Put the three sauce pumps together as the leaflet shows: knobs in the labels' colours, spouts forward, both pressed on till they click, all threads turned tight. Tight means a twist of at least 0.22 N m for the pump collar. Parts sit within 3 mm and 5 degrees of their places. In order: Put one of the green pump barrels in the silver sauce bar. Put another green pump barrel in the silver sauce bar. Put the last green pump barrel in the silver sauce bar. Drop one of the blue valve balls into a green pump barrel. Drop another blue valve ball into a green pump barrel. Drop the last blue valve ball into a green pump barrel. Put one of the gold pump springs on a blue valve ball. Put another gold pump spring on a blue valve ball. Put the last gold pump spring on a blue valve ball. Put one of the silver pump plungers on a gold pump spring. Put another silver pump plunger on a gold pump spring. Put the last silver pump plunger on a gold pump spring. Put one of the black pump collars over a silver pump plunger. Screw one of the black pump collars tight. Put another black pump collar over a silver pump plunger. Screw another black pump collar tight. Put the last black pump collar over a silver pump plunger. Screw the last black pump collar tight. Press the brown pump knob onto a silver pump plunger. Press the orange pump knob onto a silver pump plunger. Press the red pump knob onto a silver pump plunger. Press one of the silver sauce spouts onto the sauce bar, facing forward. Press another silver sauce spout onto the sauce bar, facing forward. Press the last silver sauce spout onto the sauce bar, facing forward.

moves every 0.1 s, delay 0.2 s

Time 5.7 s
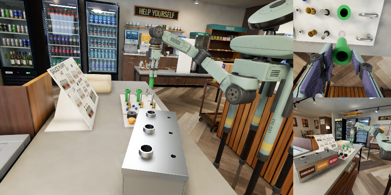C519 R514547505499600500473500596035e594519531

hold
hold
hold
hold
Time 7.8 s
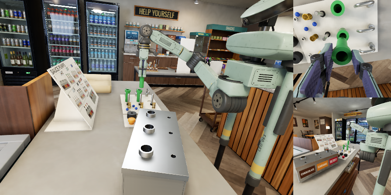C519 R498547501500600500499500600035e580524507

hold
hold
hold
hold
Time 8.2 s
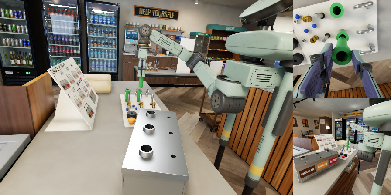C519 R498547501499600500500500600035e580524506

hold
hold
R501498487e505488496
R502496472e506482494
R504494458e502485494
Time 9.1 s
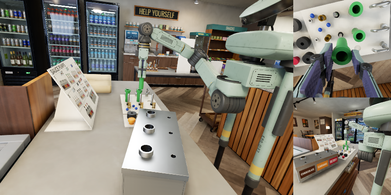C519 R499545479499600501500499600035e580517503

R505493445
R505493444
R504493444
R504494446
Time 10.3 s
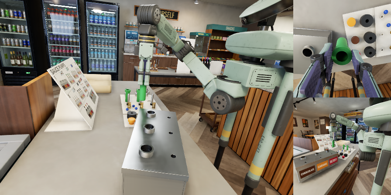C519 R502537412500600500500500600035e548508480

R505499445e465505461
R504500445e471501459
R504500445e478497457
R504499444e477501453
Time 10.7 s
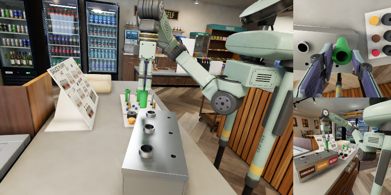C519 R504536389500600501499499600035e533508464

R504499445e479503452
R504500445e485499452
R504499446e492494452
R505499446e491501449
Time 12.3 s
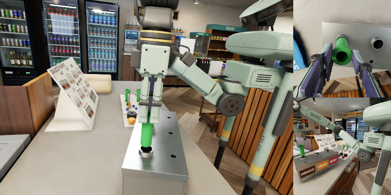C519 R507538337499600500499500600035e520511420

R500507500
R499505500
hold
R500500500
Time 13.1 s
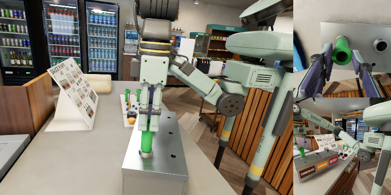C519 R507542337500600500499500600035e519512421

R499528500e494510506
R499531500e494510507
R499527501
R499521500500500501512
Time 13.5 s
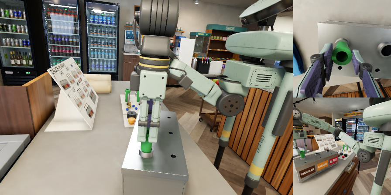C519 R507552337500600500499500600035e517516423

R499511500
R500504500500500500500
hold
hold
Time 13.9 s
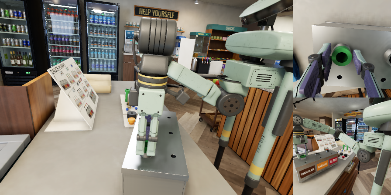C519 R507558337499600500499500600047e516519424

hold
R500489502
R499479506
R498479517
R497488529500500500505e504494526
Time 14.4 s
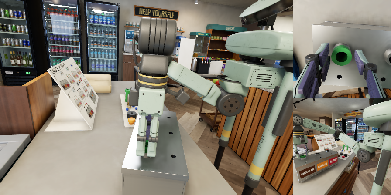C519 R507555337499600500499500600047e517517424

R496495542
R496499550
R495502555
R494503556e510507552
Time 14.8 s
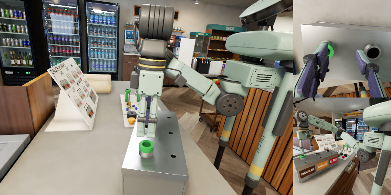C519 R506550351499600500499500600052e518517440

R494503556
R495503557
R495503555
R495503555e524504545
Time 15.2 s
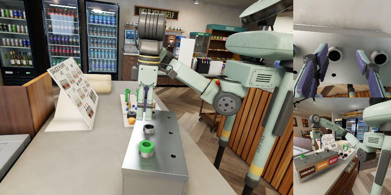C519 R505551375499600499499501600052e524521461

R495503555e531496544
R495503555e532499542
R495504555e536497539
R495505555e535502536
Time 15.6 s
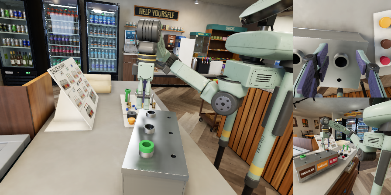C519 R503552398499600500499500600052e536523480

R495504555e532507532
R494506555e536503529
R494507555e536502526
R495506555e537500523
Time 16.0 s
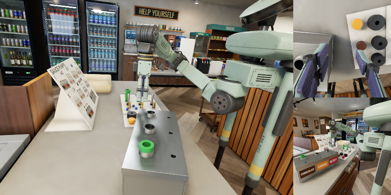C519 R501554421499600499499501600052e551524494

R495506554e536498519
R495506556e533503517
R495506554e530502513
R495507555e529498510
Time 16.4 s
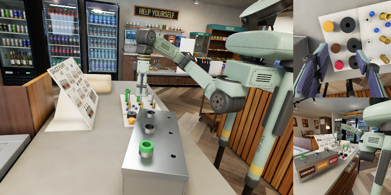C519 R500557445499600500499500600052e566525502

R495506554e524501509
R495506554e518508509
R494507555e515508507
R494507555e517497503
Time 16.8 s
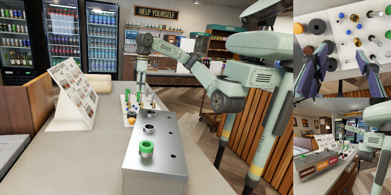C519 R498560468500600500499500600052e577526506

R495506555e515495502
R496505552e509500502
R496505541e503505502
R497504530e501505502
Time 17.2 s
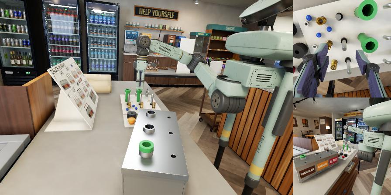C519 R497562491500600499499501600052e583526507

R498502515
hold
hold
hold
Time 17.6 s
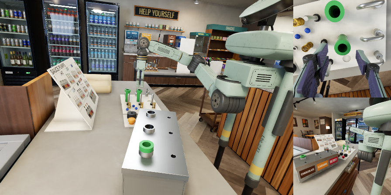C519 R496564502500600500499500600052e583528508

R500506499
R500513498
R500518499
R499518500
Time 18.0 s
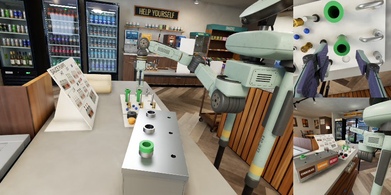C519 R496566501499600500499500600052e583529509

R500515500
R500510500
hold
R500501500
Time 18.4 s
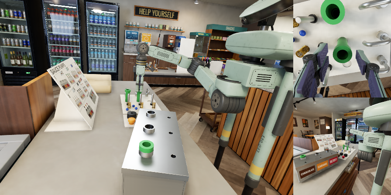C519 R496572501499600500499500600052e583533510

R500500500500500500460e500496499
R500500500500500500460
R500499500500500500460
R500500500500500500460
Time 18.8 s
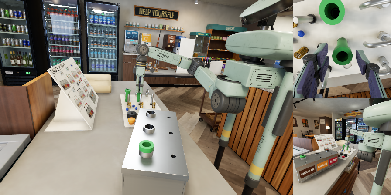C519 R496573501500600500499500600050e584532509

R500500500500500500461
hold
hold
hold
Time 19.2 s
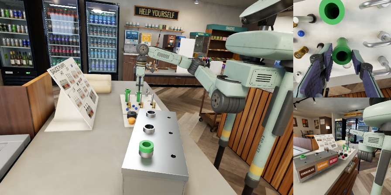C519 R496573501499600500499500600035e584532509

hold
hold
R500499500
R500494500
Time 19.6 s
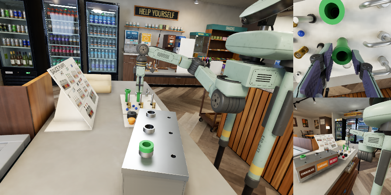C519 R496573501499600500499500600035e584532509

R500488499
R500485499
R500485500
R500490500
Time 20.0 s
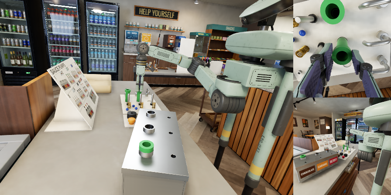C519 R496570501499600500499500600035e583530509

R500496500
hold
hold
R501488495
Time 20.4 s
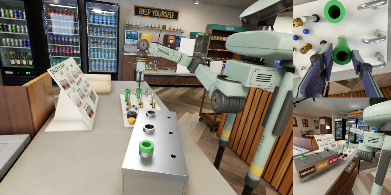C519 R496566501499600500499500600035e583529508

R501475490e498484494
R502464484e496478491
R503461478e495478490
R504470467e495482491
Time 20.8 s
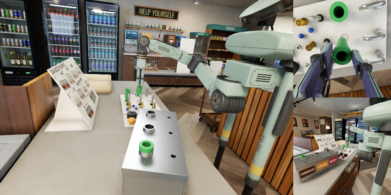C519 R496557498499600500500500600035e582524506

R505482458e495486493
R506489450
R506491448
R506492446
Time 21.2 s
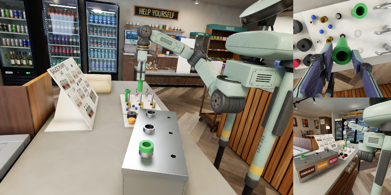C519 R498548481499600501499499600035e580518503

R507492445e482497493
R507491445
R506492447
R506492446
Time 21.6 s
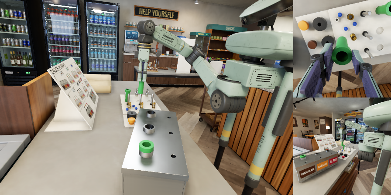C519 R500544458499600501499499600035e573515500

R507492446e483483482
R507491447e477489482
R507491445e470495481
R506493446e465501479
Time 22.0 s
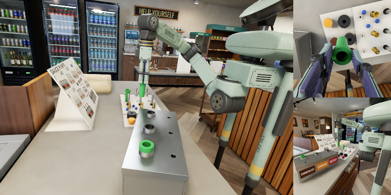C519 R502541435499600501500499600035e565509493

R506492446e465500476
R506492446e468495472
R506492445e467497469
R507495445e467498466
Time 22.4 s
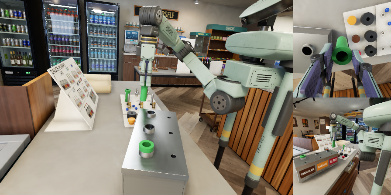C519 R504537412499600501500499600035e550508483

R507498446499500500500e466503464
R507499445e470500461
R506501445e472502458
R506500447e474502457
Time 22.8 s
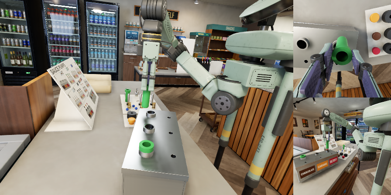C519 R507536389500600500500500600035e536508468

R506501449
R505502458
R504503471e490503475
R502501485
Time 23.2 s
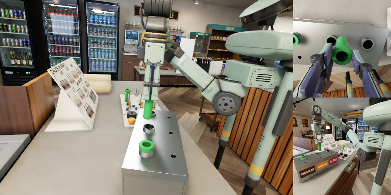C519 R509536368500600501499499600035e527507450

R500501495
hold
hold
hold
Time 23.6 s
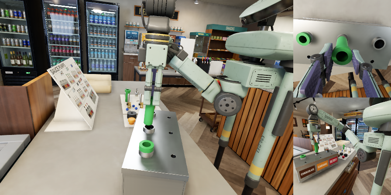C519 R509537364499600500500500600035e525508447

R501503501500500498500
R502506501501500497500
R501508501
R501508500500500499500
R501507500
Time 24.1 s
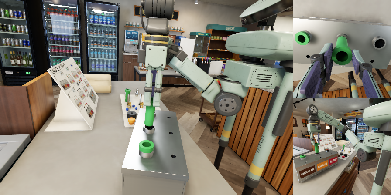C519 R510539364502600500500500600035e524510447

R500507500
hold
hold
hold
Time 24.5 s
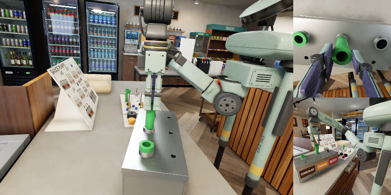C519 R510542364503600500500500600035e524511448

R500510500
R500520500
R499528500
R500530501
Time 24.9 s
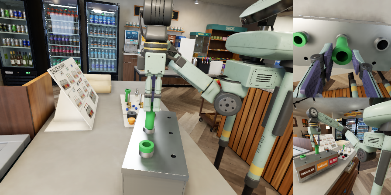C519 R510544364502600500500500600035e523513449

R500527500e497510506
R500521500500500500512
R500511500
hold
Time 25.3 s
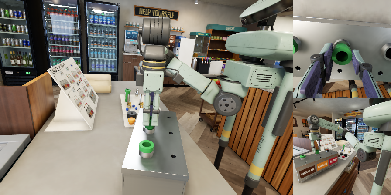C519 R510556364502600500500500600035e521518451

hold
hold
hold
R500488502
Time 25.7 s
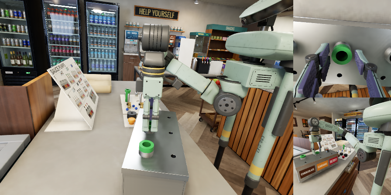C519 R510558364502600500500500600047e521518451

R499478506
R495479517
R491489531500500500505
R488497545e512506536
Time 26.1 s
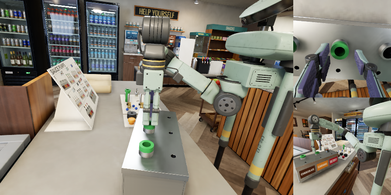C519 R509551367502600500499500600047e523516453

R486501553e516509543
R485503556
R485505556
R485507557501500500500e525508540
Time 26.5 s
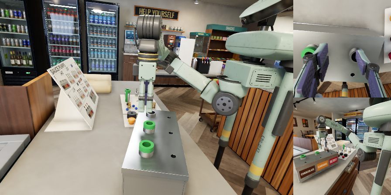C519 R504551388502600499500501600052e529520469

R485507557501500501500e532500539
R485506557e532501535
R485507555e532498530
R485507555e530500526
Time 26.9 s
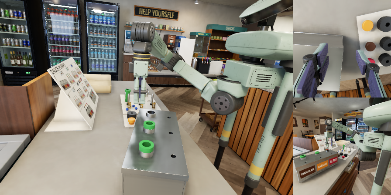C519 R498554415502600500499500600052e541523485

R485506555e527504523
R485507555500500501500e529500520
R485507555e527499517
R485506556e521505515
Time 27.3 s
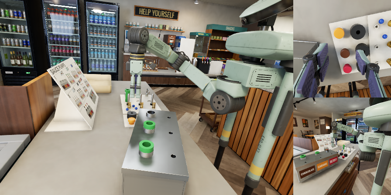C519 R492557436501600499499501600052e554524495

R485506557e515511513
R485507555e515503509
R485507556501500501500e516495506
R485506555e512498505
